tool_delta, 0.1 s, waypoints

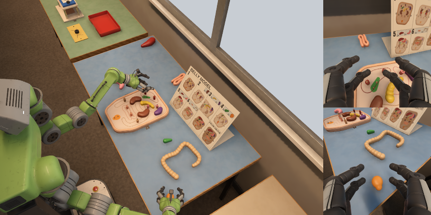R 41 1227 419, 7 64 77, 100 0 -9, 57, tips 18 -37 147, 18 36 147, -18 37 146, -18 -37 146. L -88 1175 1081, 77 59 25, 31 1 -95, 82, tips 18 49 147, 18 -49 147, -18 -23 147, -18 22 147. Base. Camera 1316, 0 79 61, 100 0 0

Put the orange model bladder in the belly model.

R497499497500499500501t500501500i500500500m500500500r500500500 L500500500500500500501t500500500i500500500m500499500r500500500 B500500500
